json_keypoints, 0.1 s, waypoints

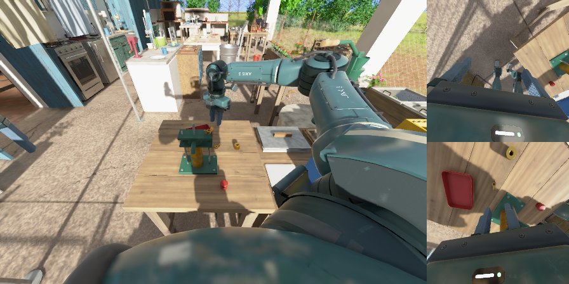R 522 -361 200, 1 1 -100, -99 -16 -1, 30. L 541 232 329, 0 0 -100, 0 -100 0, 110. Base. Head -35 43. Camera 97 -48 568, 59 -42 -69, -58 -82 0
{"right": {"points": [521.0, -362.2, 319.5, 546.7, -357.5, 199.8, 497.7, -365.4, 199.3]}, "left": {"points": [541.0, 232.0, 449.3, 540.9, 167.0, 329.3, 540.8, 297.0, 329.3]}, "base": [0.0, 0.0, 0.000], "head": [-0.615, 0.757]}

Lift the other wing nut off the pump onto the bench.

{"right": {"points": [494.6, -328.0, 374.7, 519.5, -323.6, 254.8, 470.5, -331.6, 254.6]}, "left": {"points": [541.1, 232.5, 448.8, 541.0, 167.5, 328.8, 541.0, 297.5, 328.8]}, "base": [0.2, -0.2, 0.001], "head": [-0.606, 0.755]}
